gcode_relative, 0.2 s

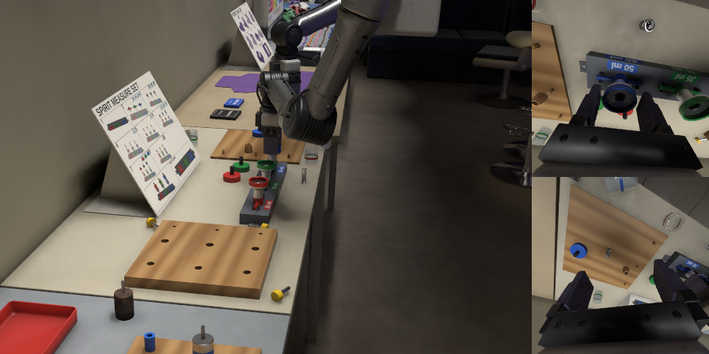R 297 -379 188, 0 0 -100, -58 81 0, 94. L 296 -124 96, 1 0 -100, 0 100 0, 57. Base. Camera 57 1659 701, 13 -92 -36, -99 -15 2

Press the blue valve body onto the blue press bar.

T2 G91 G1 X0.0 Y0.3 Z9.1 A0.2 B0.3 C-0.1 S57.1
